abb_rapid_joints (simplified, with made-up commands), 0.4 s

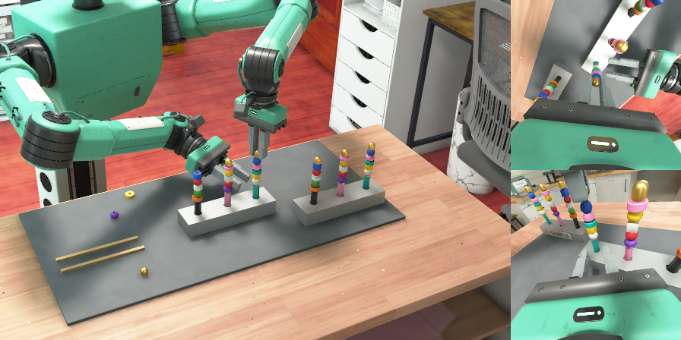R joints 95 19 -113 121 9 -82 -71, 596 24 77, 92 23 -31, 24 -97 -1, 27. L joints 111 18 -102 81 -70 87 -22, 637 37 169, 1 -1 -100, -99 -13 -1, 15. Torso joints 676. Camera 1613 -985 1035, -58 60 -54, 70 71 4
T_ROB_R: MoveAbsJ [95.2,19.5,-112.5,121.3,9.4,-82.4,-70.8], v10, fine, tool0;
T_ROB_R: g_MoveTo 26.9;
T_ROB_L: MoveAbsJ [111.1,17.8,-101.7,80.9,-69.7,87.5,-21.7], v10, fine, tool0;
T_ROB_L: g_MoveTo 15.1;
Set_torso [676.2];

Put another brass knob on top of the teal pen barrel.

T_ROB_R: MoveAbsJ [95.3,19.5,-112.5,121.3,9.5,-82.4,-70.8], v10, fine, tool0;
T_ROB_L: MoveAbsJ [107.8,17.8,-97.1,79.9,-72.9,90.8,-72.8], v50, fine, tool0;
T_ROB_L: g_MoveTo 12.3;
